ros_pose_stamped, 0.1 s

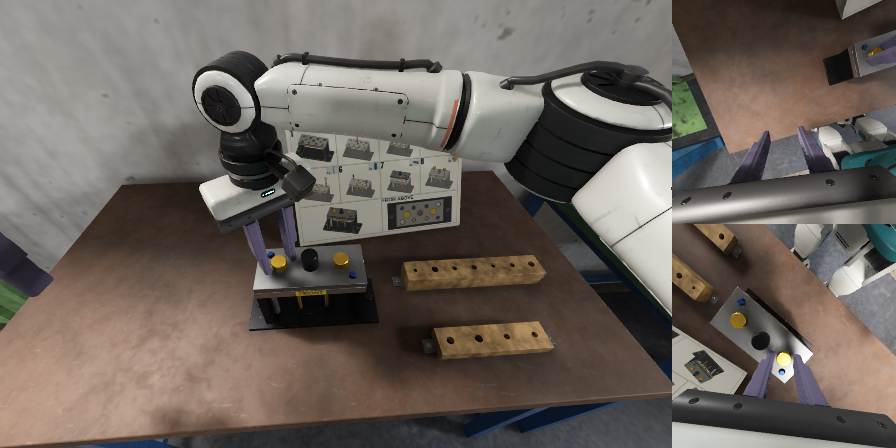R 425 94 155, 0 0 -100, -60 80 0, 34. L 318 356 259, 0 0 -100, -10 -100 0, 50. Base. Camera 151 0 508, 71 0 -71, 0 -100 0
right_pose: {position: {x: 0.4251, y: 0.0942, z: 0.1553}, orientation: {x: 0.315, y: -0.949, z: 0.000, w: 0.001}}
right_gripper: {position: 0.0345}
left_pose: {position: {x: 0.3177, y: 0.3558, z: 0.2588}, orientation: {x: -0.999, y: 0.049, z: 0.000, w: 0.000}}
left_gripper: {position: 0.0502}
base: {forward: 0.0000, left: 0.0000, turn_left: 0.000}

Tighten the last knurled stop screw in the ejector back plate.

right_pose: {position: {x: 0.4251, y: 0.0942, z: 0.1553}, orientation: {x: 0.479, y: -0.878, z: 0.000, w: 0.001}}
left_pose: {position: {x: 0.3177, y: 0.3559, z: 0.2588}, orientation: {x: -0.999, y: 0.048, z: 0.001, w: 0.000}}
left_gripper: {position: 0.0508}
base: {forward: -0.0001, left: 0.0000, turn_left: 0.000}
